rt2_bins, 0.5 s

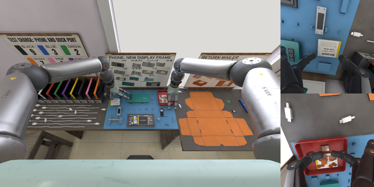R 588 -228 25, -6 0 -100, -100 1 6, 17, tips 0 -18 129, 23 102 130, 0 16 131, -23 102 130. L 574 190 50, 0 0 -100, -10 100 0, 61, tips 0 40 145, 23 -103 129, 0 -38 147, -23 -103 129. Base. Head 0 54. Camera 130 0 721, 59 0 -81, 0 -100 0

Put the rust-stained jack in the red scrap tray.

0 64 182 133 128 123 128 233 128 129 127 128 126 130 128 124 126 128 126 130 128 128 128 128 128 128 132 128 128 128 128 128 128 128 128 128 128 128 128 128 128 128 128 128
